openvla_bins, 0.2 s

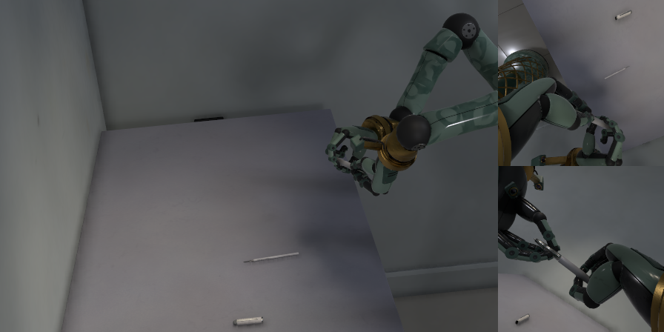R 159 5 1550, -50 84 -23, -68 -54 -49, 0, tips 15 31 90, 16 42 90, 5 37 53. L 195 9 1500, -45 -18 88, -23 -92 -31, 0, tips 15 -32 104, 17 -41 105, 3 -44 106. Camera 1022, -8 -86 -50

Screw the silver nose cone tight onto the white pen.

128 128 128 128 128 128 1 128 129 128 128 127 128 128 129 127 128 128 128 128 128 128 0 128 128 128 128 128 128 128 128 128
